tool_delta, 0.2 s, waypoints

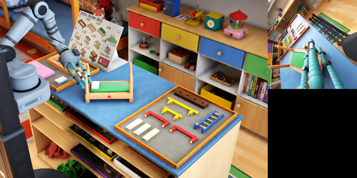R -251 976 1526, 58 51 -64, -74 0 -67, 41. Base. Camera 1106, 0 55 83, 100 -1 0

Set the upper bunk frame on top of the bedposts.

R504500477500500500505 B500500500
